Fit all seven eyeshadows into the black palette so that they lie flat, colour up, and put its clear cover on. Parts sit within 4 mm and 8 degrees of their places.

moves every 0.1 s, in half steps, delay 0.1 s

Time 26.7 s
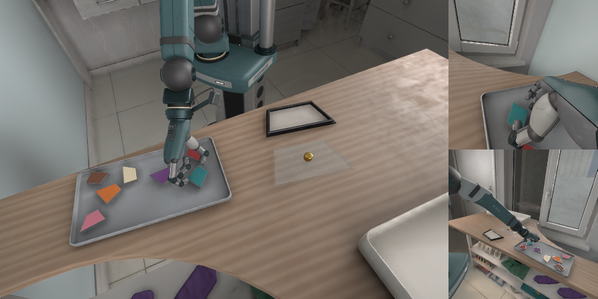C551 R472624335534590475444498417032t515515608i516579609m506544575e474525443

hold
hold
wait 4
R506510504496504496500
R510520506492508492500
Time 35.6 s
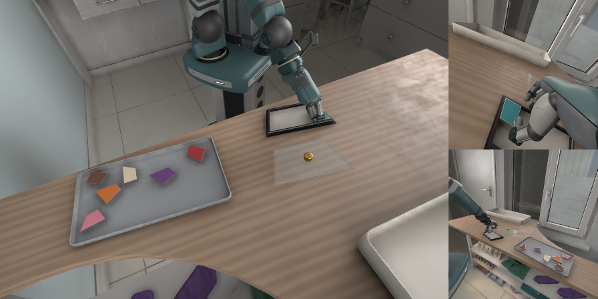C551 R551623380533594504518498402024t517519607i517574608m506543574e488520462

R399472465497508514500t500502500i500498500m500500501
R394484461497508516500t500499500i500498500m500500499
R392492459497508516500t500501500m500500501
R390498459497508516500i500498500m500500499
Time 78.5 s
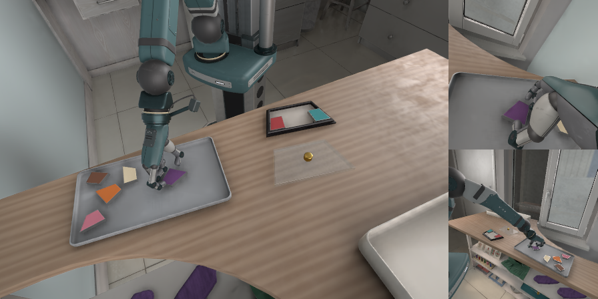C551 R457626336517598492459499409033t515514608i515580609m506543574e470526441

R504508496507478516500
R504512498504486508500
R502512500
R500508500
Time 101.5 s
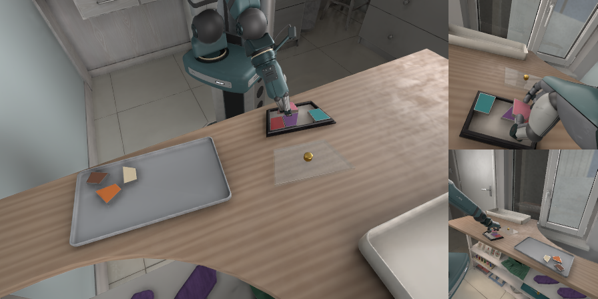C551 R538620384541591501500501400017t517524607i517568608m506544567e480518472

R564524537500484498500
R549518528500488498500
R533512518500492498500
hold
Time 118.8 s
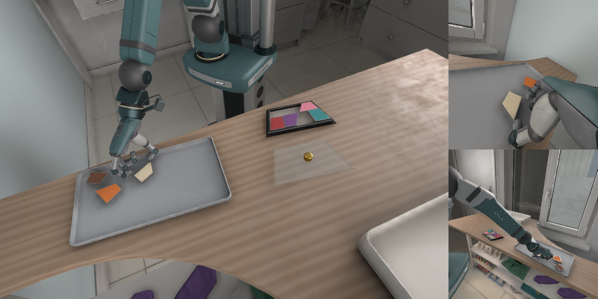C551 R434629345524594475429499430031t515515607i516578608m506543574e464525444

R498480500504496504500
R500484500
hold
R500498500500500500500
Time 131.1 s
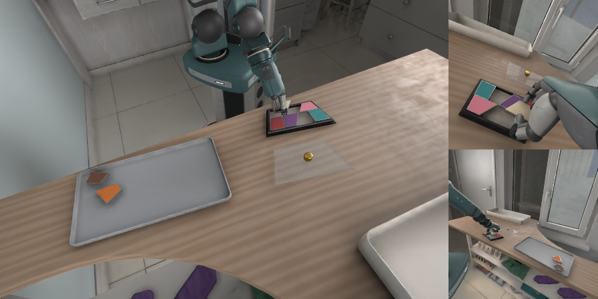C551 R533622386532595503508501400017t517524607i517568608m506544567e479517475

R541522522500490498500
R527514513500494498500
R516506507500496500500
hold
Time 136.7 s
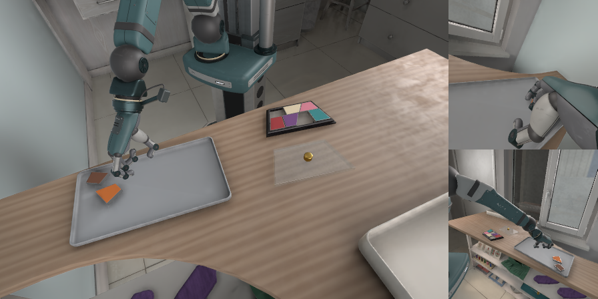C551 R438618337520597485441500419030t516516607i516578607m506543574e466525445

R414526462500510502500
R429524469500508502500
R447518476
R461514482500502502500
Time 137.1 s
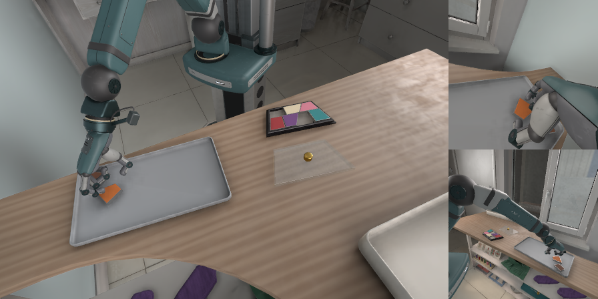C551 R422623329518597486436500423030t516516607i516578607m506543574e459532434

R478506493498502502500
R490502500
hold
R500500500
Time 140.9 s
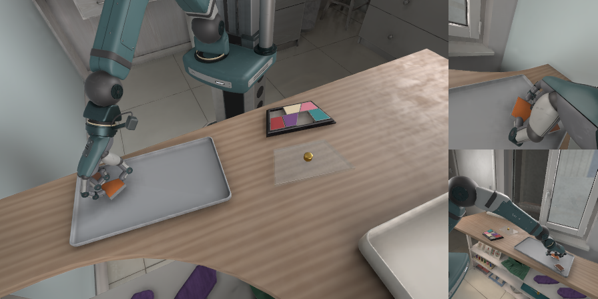C551 R424624329521595479432499427026t516519606i516575608m506544567e459532434

R602466541500484500500
R608472543500482500500
R610482543502482498500
R612492543502482498500
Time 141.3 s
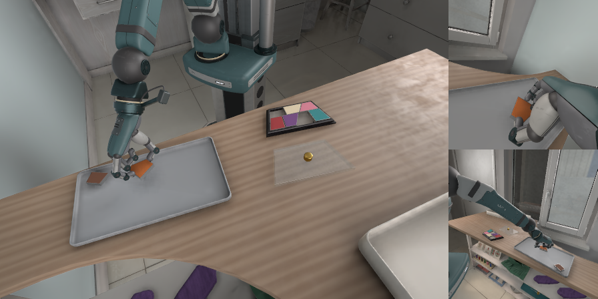C551 R444617337523595481440498420026t516519606i516575608m506544567e467524446

R614498543502480498500
R616500543500478500500
R616498543500476500500
R616500543502476498500
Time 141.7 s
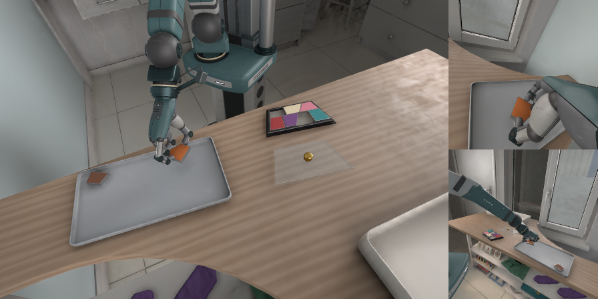C551 R466616347526595485452499413026t516519606i516575608m506544567e474520456

R616500543502476498500
R616500543500476498500
R616500545500474498500
R616500545500472498500
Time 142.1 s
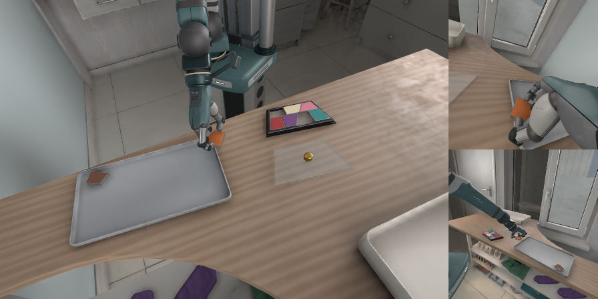C551 R488616356528595489467499406026t516519606i516575608m506544567e477519463

R618500545502472498500
R618500545502472498500
R618500545500470498500
R618506545500470498500
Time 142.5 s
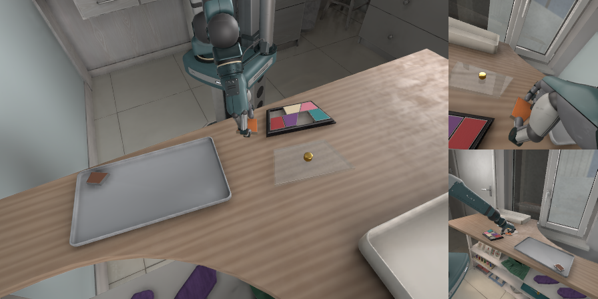C551 R511616365530595495485500401026t516519606i516575608m506544567e479518468

R614514545500472498500
R606522541502474498500
R596528536502476498500
R583530532500480498500
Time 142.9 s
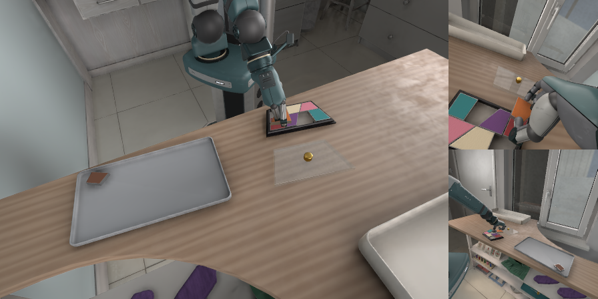C551 R532619374530595501505500400026t516519606i516575608m506544567e482518467

R567528527500484498500
R551522522500488498500
R537514516500492498500
R522508509
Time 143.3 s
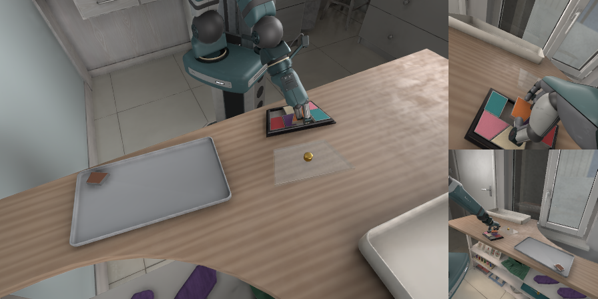C551 R545624380530595505516500401026t516519606i516575608m506544567e486519463

R510502504500498500500
hold
hold
R500500500
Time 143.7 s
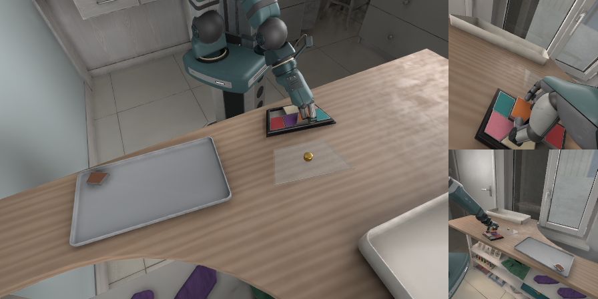C551 R548625381530595505519500402026t516519606i516575608m506544567e487519462

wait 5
R500502500
R502506500
R502508502
R500508502
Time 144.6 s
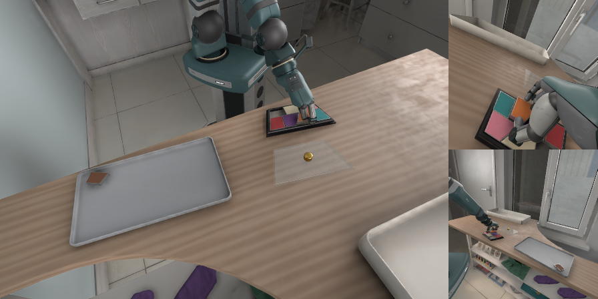C551 R548626381530595505519500402026t516519606i516575608m506544567e487520462

R498506500
R500506500
R500506500
R500506502
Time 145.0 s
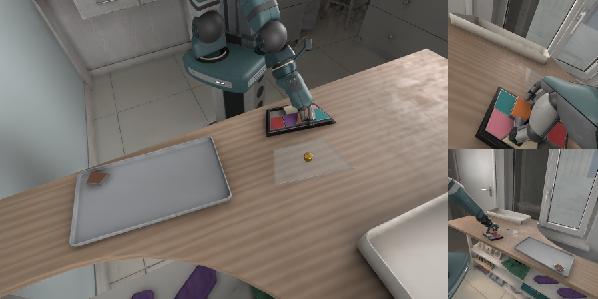C551 R548627381530595505519500402026t516519606i516575608m506544567e488520461

hold
hold
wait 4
Rt500501500i500498499
Rt499500500i500499500
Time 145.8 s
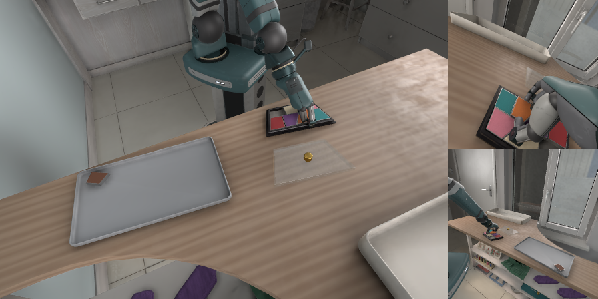C551 R548628381530595505519500402026t516519606i516575608m506544567e488520461

Rt500498500i500502500
Rt499496501i499504500
Rt500497501m500500501
Rm500500504
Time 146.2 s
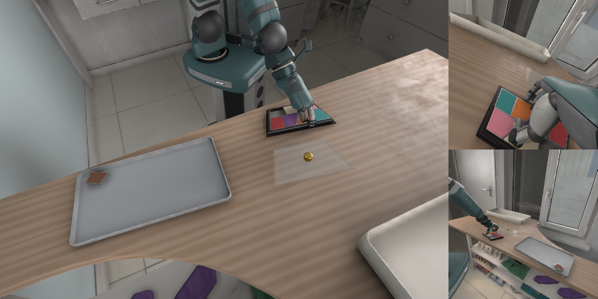C551 R548628381530595505519500402029t516516607i516577608m506544567e488520461

hold
hold
Rt500499500
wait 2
R486486497500504500500t500492511i499509514m500500502
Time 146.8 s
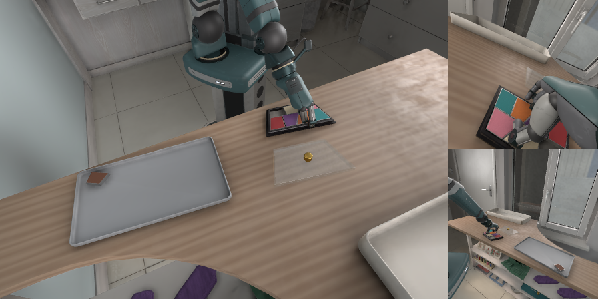C551 R548628381530595505519500402031t516515607i516579608m506544570e488520461

R468472495500508498500t499483517i499521518m500500503
R440462491500516498500t498474513i500524512
R417460486502524496500t498476504i501515502m500500502
R399458481502530496500t501488500
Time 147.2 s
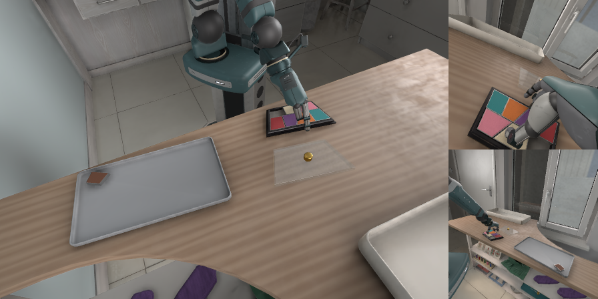C551 R544624381531595504515500401051t516504621i514596625m506543573e484519465

R391460479502534496500t501497499
R383470477502536496500
R381482475502538494500
R377490472502540494500
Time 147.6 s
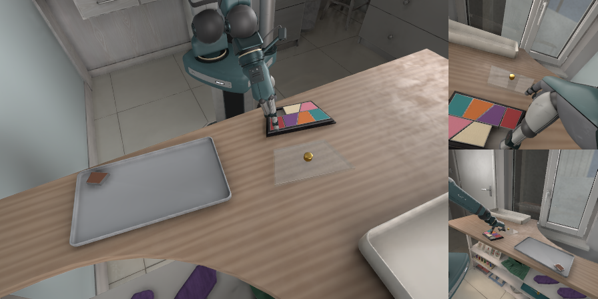C551 R522616376535593498490501401072t516488623i515605624m506543574e478517475

R375496472502540496500
R375500472502538496500
R375500470500538496500
R375500470500538496500
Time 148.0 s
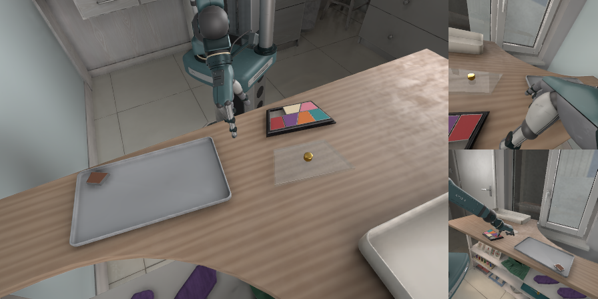C551 R499614370538592489464504407072t516488622i515605624m506543574e477517477

R375500470500538494500
R375500468500538494500
R375498468498536496500
R375498468498534496500
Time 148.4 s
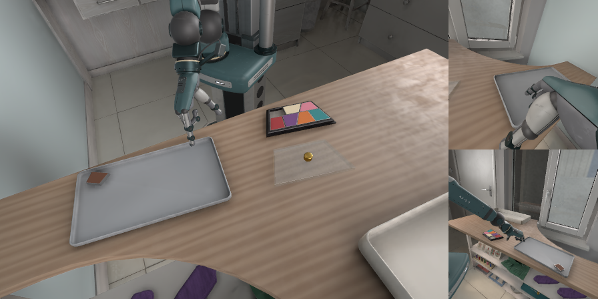C551 R475614364538590480441507420072t516488622i515605624m506543574e476517473

R375500470498532496500
R375500470498532496500
R377500470498532496500
R377504472498530496500
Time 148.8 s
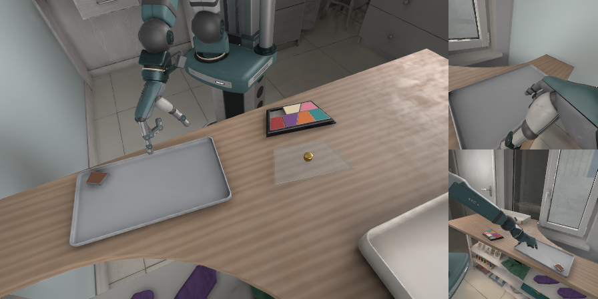C551 R452614357535589470424509436072t516488622i515605624m506543574e473518465

R379510472498528496500
R387516473498526496500
R399518475498522498500
R413520482498518498500
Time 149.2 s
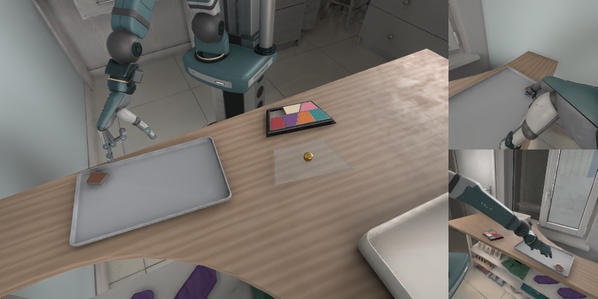C551 R429615350532587463413512452072t516488622i515605624m506543574e466521455

R427518485498514498500
R444514489498512500500
R460510492498508500500
R478504497
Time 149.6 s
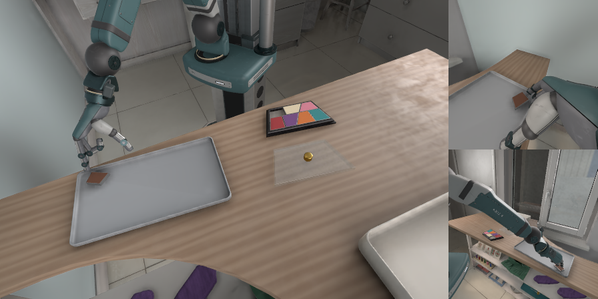C551 R414619346530586459409513461072t516488622i515605624m506543574e460525448

hold
R496500502
hold
hold
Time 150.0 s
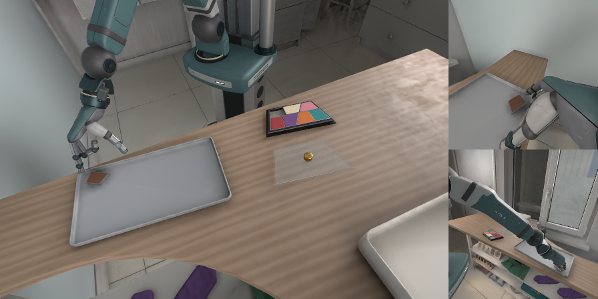C551 R411619346529586458408512462072t516488622i515605624m506543574e459525447

R498512500
R498524500
R498526500
R500520500
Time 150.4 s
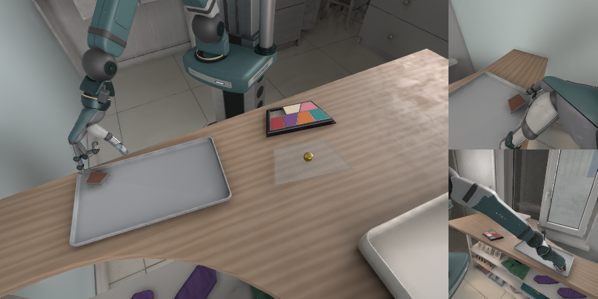C551 R411622346529586458408512462072t516488622i515605624m506543574e458526446

R510510500
R518504499500498500500
R524500495500496500500
R526500493500494500500
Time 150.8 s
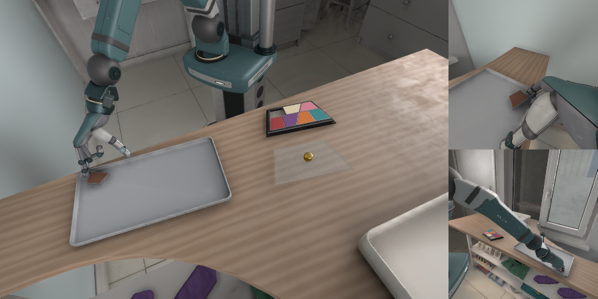C551 R413624346529586458408513462072t516488622i515605624m506543574e458526445

R526500493
R522496497500496500500
R510488498
R502480500
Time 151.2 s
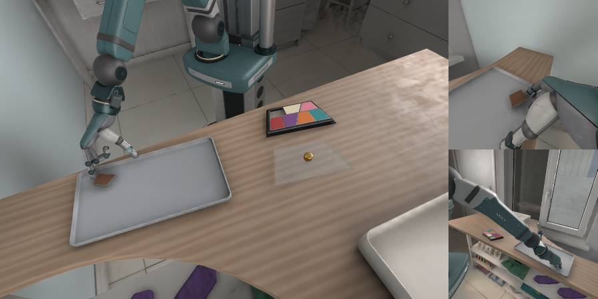C551 R418624345531586459410512459072t516488622i515605624m506543574e459526445

R500476500
R502478500
R502486498
hold
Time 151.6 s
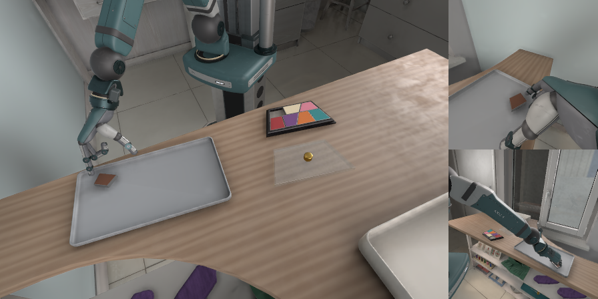C551 R418620345531586459410512458072t516488622i515605624m506543574e461525447

hold
hold
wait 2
R494500496504492506500t499508502i500496501
R486500491507484512500t500517500i500489502
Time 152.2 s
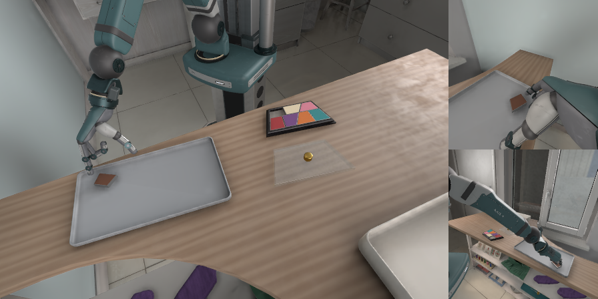C551 R418619345531586460410512458072t516488623i515605624m506543574e461525447

R479500487513474519500t500518496i500486501
R475500485517468525500t500514492i500487495
R473500483517464527500t501513484i500489490
R473500483517466525500t501511487i501488483
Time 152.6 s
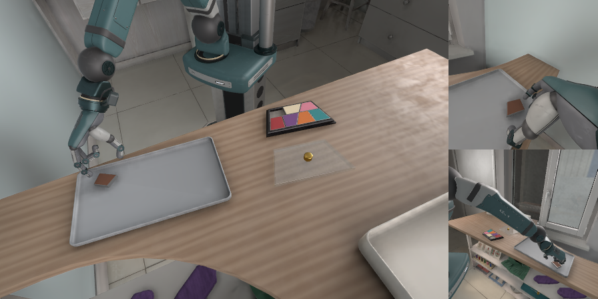C551 R413619342524593474419505442043t515508618i515588623m506543574e459526444

R477506485515470521500t501512491i501489487
R481512487511474519500t500511496i501490492
R486518489507480514500t500506499i501490498
R490522494506486510500i501495500
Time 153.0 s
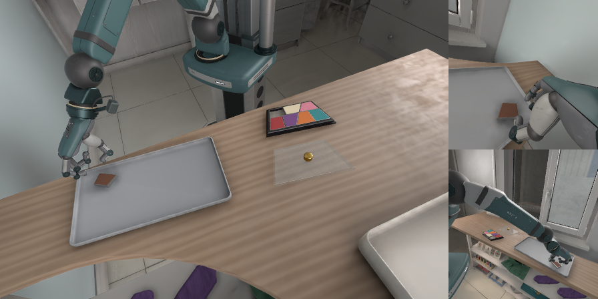C551 R408621340514598487432500426021t517523607i516574608m506543574e456529440

R494514496504492504500t500499500i501495500
Rt500499500
R500500500500500500500t500502500
Rt501504500i500499500
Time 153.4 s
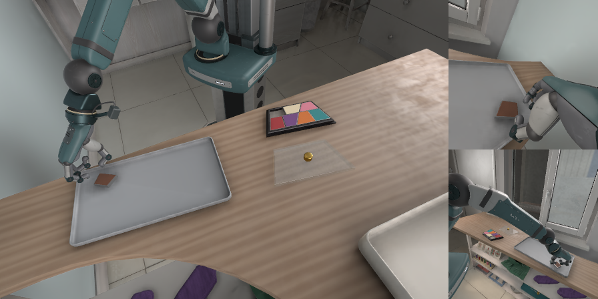C551 R407624339511599490436500423018t517523607i517568608m506543574e454531437

R500502502t500501499i500498499
R500514502i500499500
R500528500t500501499i500497499m500500499
R500532500t501500500i500499500m500500501
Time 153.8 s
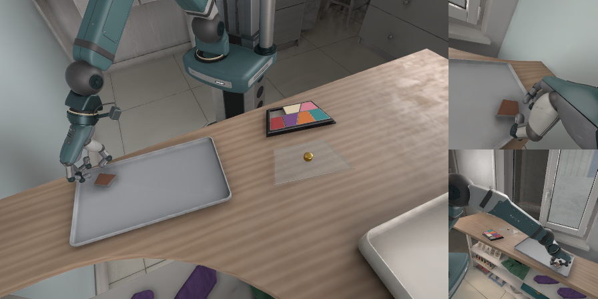C551 R407626339511599490436500423015t517525606i518566607m506543574e454531437

R500524500500498502500t500503500i500498499m500500499
R500512496506486508500t500501501i500502501m500500501
R502504490511474515500
R505504486515464521500
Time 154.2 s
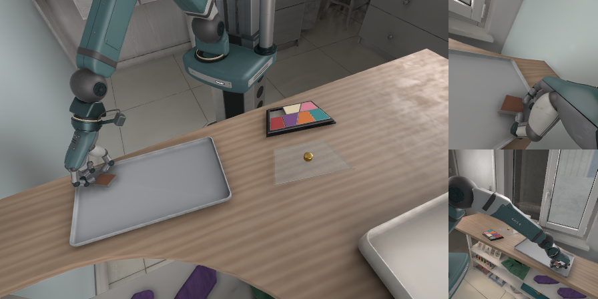C551 R407629339508599493441499420012t517527606i518565606m506543574e453533435

R505504484515460525500i499503502
R507504486513458527500
R507506486511458527500i499503502
R509506486511458529500
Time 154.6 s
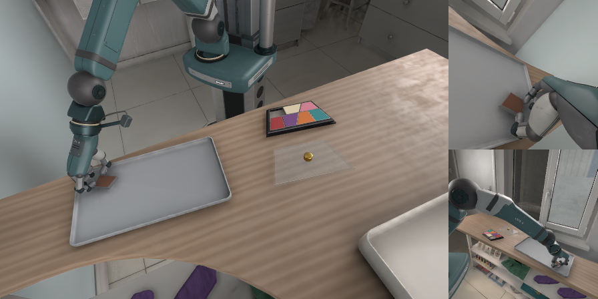C551 R408629336491600501465498406013t517527607i518566606m506543574e453534433

R511506486509458528500i499504503
R511508488507460528500
R510508490505464528500
R508508492503470524500
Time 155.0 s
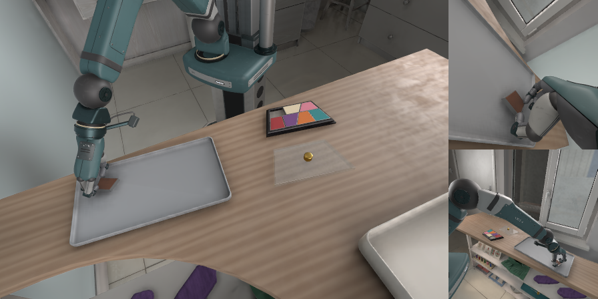C551 R409629334471596501493498400013t517527607i517566607m506543574e455534432

R506508496503478518500i499504503
R502508500502492506500
R498504502502504496500
R496496502502508494500
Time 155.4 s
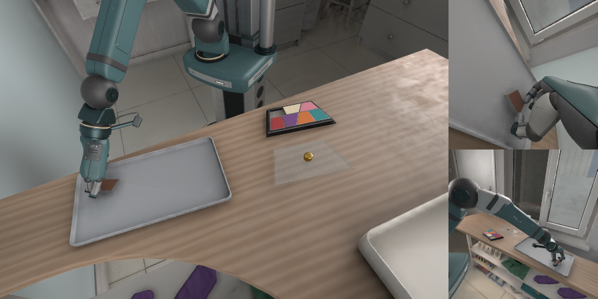C551 R410628333462592497504498400014t517527607i517567607m506543574e456534432

R496488502502506494500i499503503
R496488502
Ri500498499
Ri501497498
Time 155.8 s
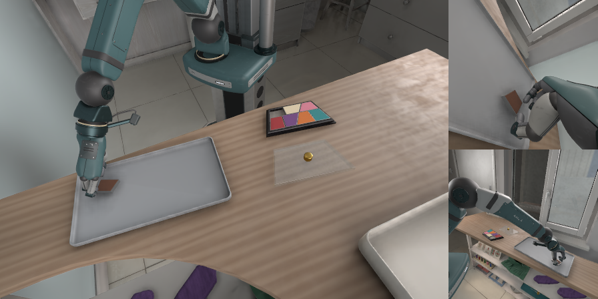C551 R409626333465594499500499400015t517527607i516570610m506543574e456534433

Ri501497498
R500500500500502498500t500499500i500500499
R506500496496512490500
R514500495491526478500
R520498493489536467500
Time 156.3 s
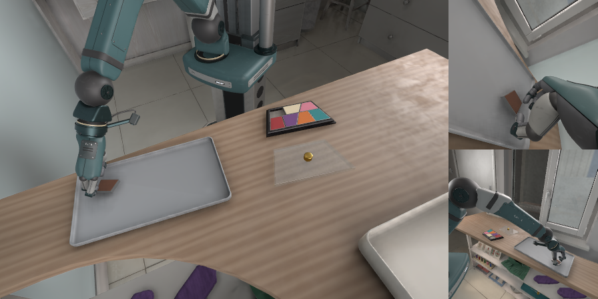C551 R410626333468595500497499400015t517526607i517568608m506543574e456534433

R522498491488542463500
R522500491488546461500
R524500491488546461500
R524500491488544463500
